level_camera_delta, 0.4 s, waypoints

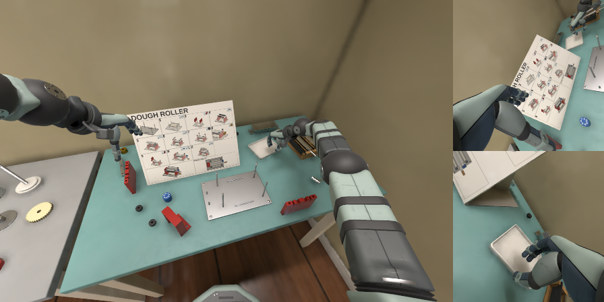R 227 560 575, 0 100 -1, -52 1 86, 29, tips 13 19 105, 20 59 106, 5 61 105, -9 33 55. L -264 309 328, 0 100 0, -16 0 -99, 81, tips 13 10 103, 18 -89 104, 3 -89 105, -11 -90 102. Base. Camera 1481, 0 72 70, 100 0 0

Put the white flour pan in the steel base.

R499516504501500500496t500501500i500499500m500498500r500500500 L500500500 B501500500
